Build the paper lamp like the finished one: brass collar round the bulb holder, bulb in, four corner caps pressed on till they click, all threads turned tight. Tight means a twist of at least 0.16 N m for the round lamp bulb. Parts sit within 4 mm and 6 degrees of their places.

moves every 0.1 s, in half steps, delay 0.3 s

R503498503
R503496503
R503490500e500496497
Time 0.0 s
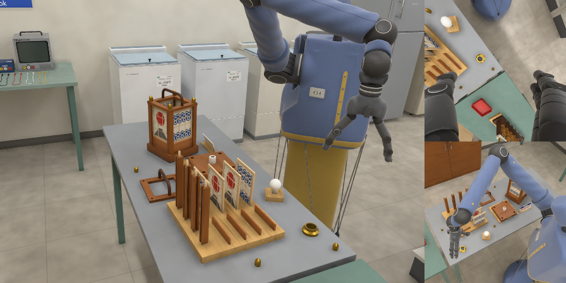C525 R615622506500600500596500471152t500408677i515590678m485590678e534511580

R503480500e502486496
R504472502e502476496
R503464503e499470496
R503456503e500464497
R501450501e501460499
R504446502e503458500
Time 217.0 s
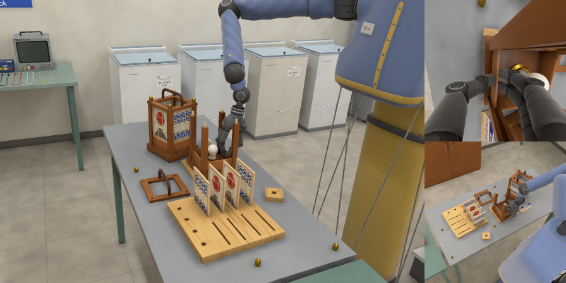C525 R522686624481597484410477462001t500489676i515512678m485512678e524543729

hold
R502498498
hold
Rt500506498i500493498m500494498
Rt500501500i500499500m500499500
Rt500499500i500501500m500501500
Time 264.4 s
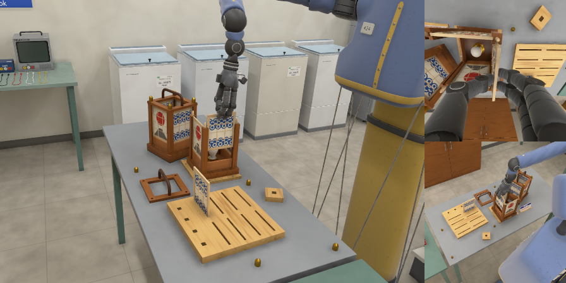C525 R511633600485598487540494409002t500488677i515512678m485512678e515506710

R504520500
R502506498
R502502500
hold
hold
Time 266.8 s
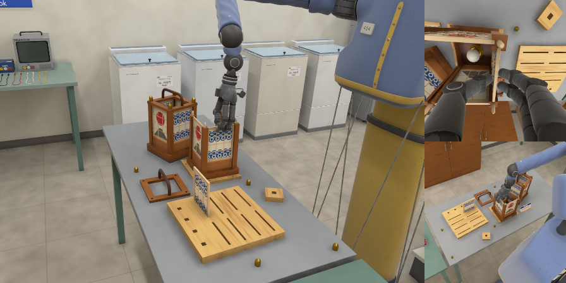C525 R511645600485598486540493409011t500482677i515516677m485516678e514513708

R504434498
R504410498e512456514
R509420468502482500500t500500499e502454490
R515456426502454500500e487472450
R520498392502434500500e475494416
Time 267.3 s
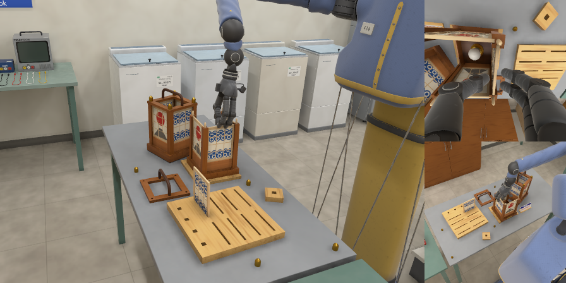C525 R511638600485598486540493409023t500476677i515522678m485522678e515509710

R518524378502426500500e472510401
R510540378502422500500e472524395
R498542378500418500500e476526394
R482544382498418500500e482522390
R464544385498418500500e488520382
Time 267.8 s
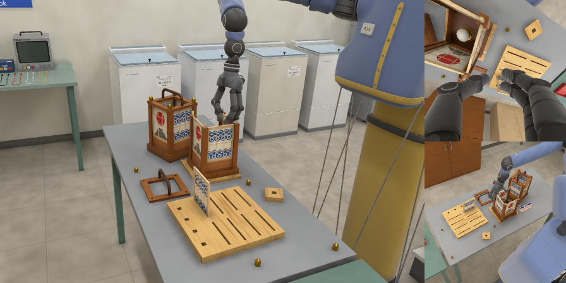C525 R515630580492598482574494433024t500476676i515522678m485522679e511503694

R446542391498420502500e494518376
R436542397500422502500e500516370
R435536411500432502500e506514378
R443532423498442502500e512510386
R463530449498460504500e509520420
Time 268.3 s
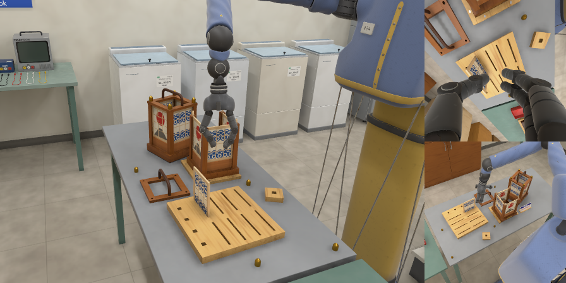C525 R508643550507598483600493501024t500476676i515522678m485522679e507507662

R482530476498480504500e505526456
R496524496500494502500
hold
hold
R502498498
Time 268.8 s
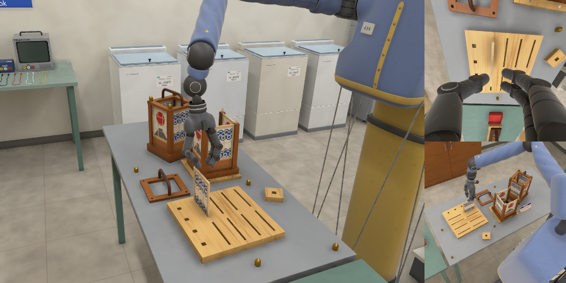C525 R496652533514598487589493545024t500476676i515522678m485522679e509510637

hold
hold
hold
hold
hold
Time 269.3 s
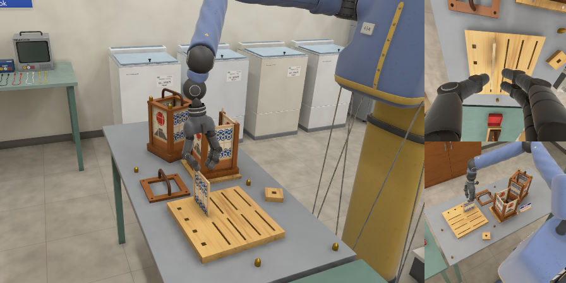C525 R496654533513598487589494545024t500476676i515522678m485522679e509511636

hold
R502496500
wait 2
R502500500
R498512498
R494526494500500498500
R496534494
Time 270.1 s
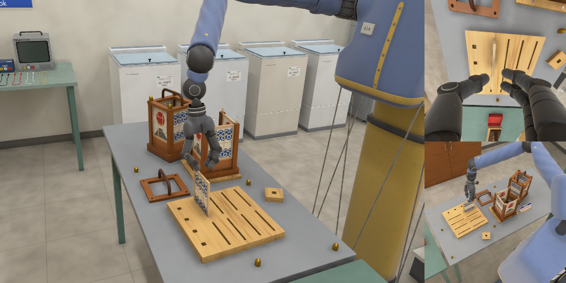C525 R495654533513598487589494545024t500476676i515522678m485522679e509511636

R500532498502500498500
R502526500
R504522500
R504512500
R504502500
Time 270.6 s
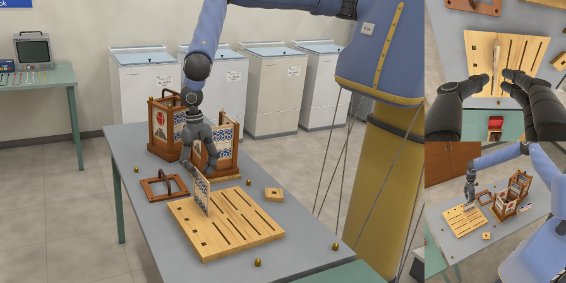C525 R494661532515598488589492545024t500476676i515522678m485522679e509516633

hold
Rt500504500i500495500m500494499
hold
Rt500504500i500495500m500494500
Rt500504500i500495500m500495500
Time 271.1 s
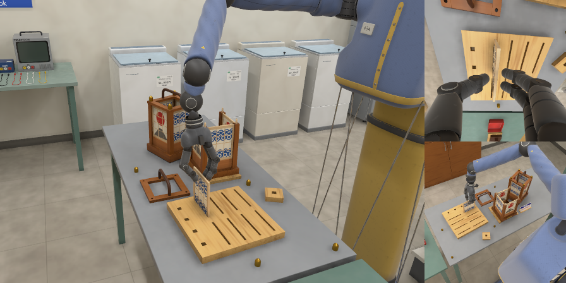C525 R494664532515598488589492545023t500476676i515522678m485522678e509519632

Rt500504500i500495500m500495500
Rt500504500i500495500m500495500
Rt500504500i500495500m500495500
Rt500504500i500495500m500495500
Rt500499500i500495500m500499500
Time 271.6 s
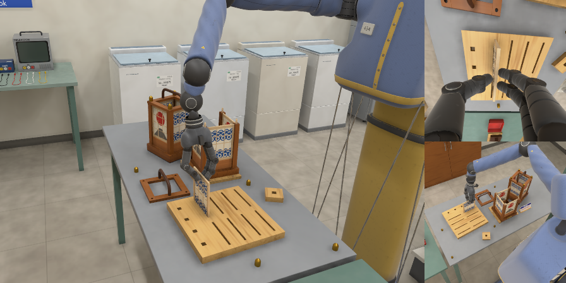C525 R494664532515598488589492545008t500483676i515514678m485513678e509519632

Rt500506498i500495498m500495498
Rt500514494i500491495m500490495
Rt500520490i500487493m500486493
Rt500518491
Rt500518492i500486494m500486494
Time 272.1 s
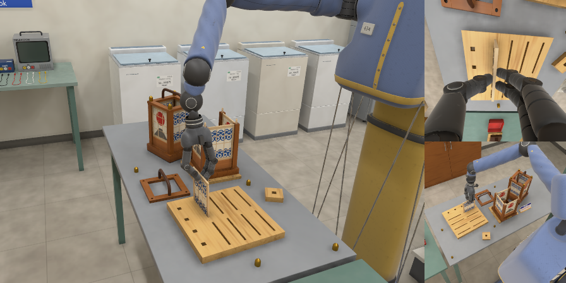C525 R494664532515598488589492545002t500485677i515510678m485510678e509519632

Rt500518492
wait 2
R502476500
R502454498
R502426498e500456512
R502408502500502500500e502444516
R496388512500506500500e501434532
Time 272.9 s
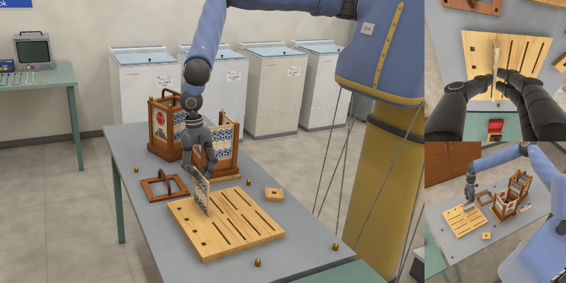C525 R494663532515598488589492545000t500487676i515510678m485509678e509518633

R489384530500512500500e501434550
R475394558498524500500
R463414583498536498500
R454430599498542498500
R452436601498544498500
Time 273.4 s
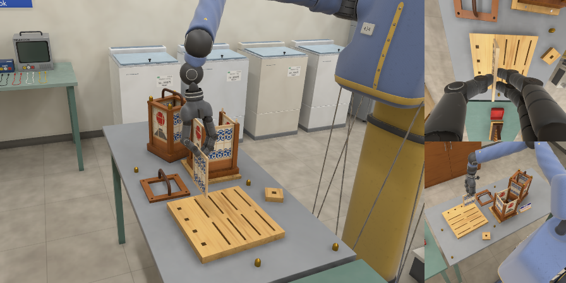C525 R493638535514598487591493541000t500487676i515510678m485510678e509501642

R454436601498546500500e508482616
R456436601498546500500e514480614
R462434603498546500500e518486612
R470432606498548500500e524488614
R490430606498550502500
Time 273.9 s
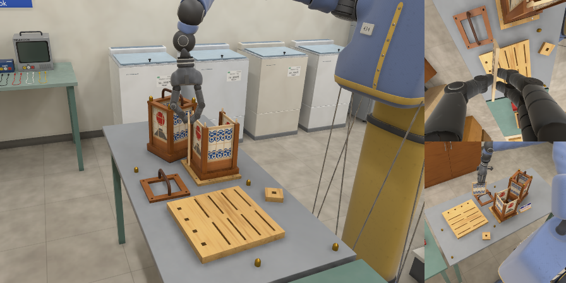C525 R480619560507598480600493504000t500487676i515510678m485510678e510494674

R508430608498550502500
R530432605498548502500
R548432599500548500500e548490613
R562434593500546500500e550490601
R568436591500546500500e552494595
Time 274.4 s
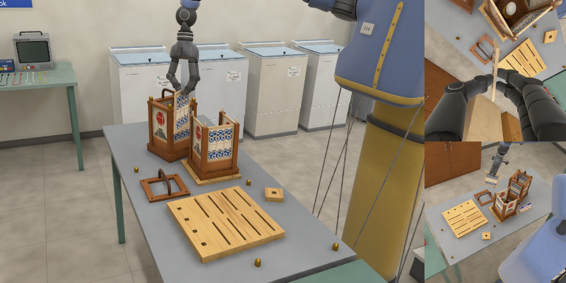C525 R474602588496597476592494461000t500487676i515510678m485510678e518490707

R572438591500546502500e554500593
R572440591500546502500e557502587
R570446591502544500500e555506581
R567460585502542500500e549512569
R549504559502530500500e529522547
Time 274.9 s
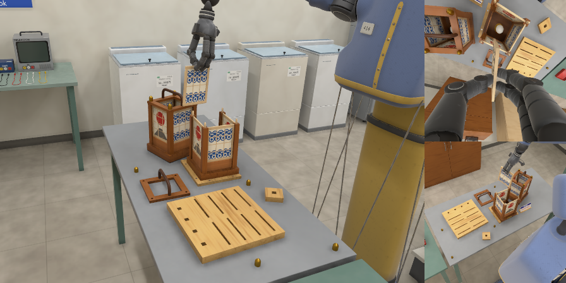C525 R488584614484596478567494426000t500487676i515510678m485510678e532488736

R528552528502516498500e508532522
R510574508502506498500e496532504
R504570500
R504552498
R506532500
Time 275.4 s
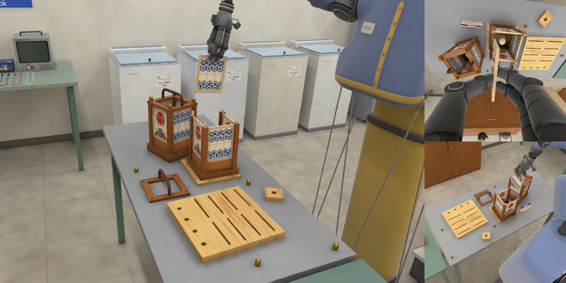C525 R502582633476596484541495409000t500487676i515510678m485510678e542492751

R506514500
hold
hold
hold
hold
